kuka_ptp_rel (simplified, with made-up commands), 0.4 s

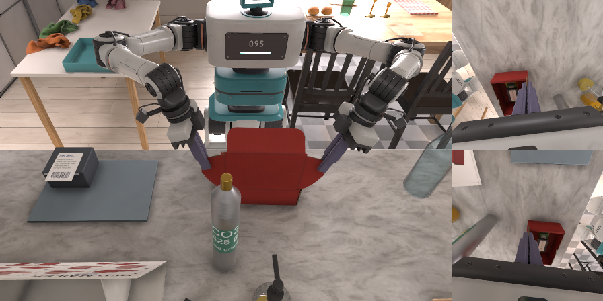R joints 104 40 -92 80 -68 84 -43, 545 -159 172, 6 33 -94, -99 11 -2, 2. L joints 102 36 -88 74 -70 87 -48, 557 153 172, 3 -32 -95, 100 4 2, 2. Torso joints 380. Base. Camera 1107 -127 776, -71 3 -70, 2 100 2

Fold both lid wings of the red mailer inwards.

R: PTP_REL {A1 4.36, A2 3.94, A3 -3.86, A4 16.42, A5 -9.43, A6 -8.07, A7 44.02}
R: GRIP(0.0)
L: PTP_REL {A1 3.72, A2 5.95, A3 -3.47, A4 19.37, A5 -9.08, A6 -9.56, A7 43.70}
L: GRIP(0.4)
